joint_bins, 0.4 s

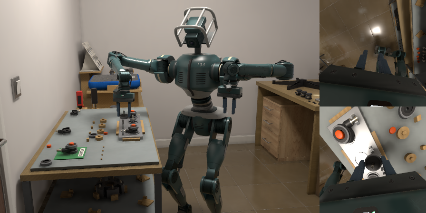R joints 114 55 -120 110 -85 70 31, 455 -255 109, 12 4 -99, 35 -94 1, 48. L joints 113 74 -103 122 -79 95 48, 360 310 172, -1 -1 -100, 0 -100 1, 31. Torso joints 340. Base. Camera 1883 786 585, -84 -48 -24, -49 87 -2

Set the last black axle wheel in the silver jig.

110 109 127 140 111 114 163 89 128 128 128 128 128 128 128 71 128 128 128 128
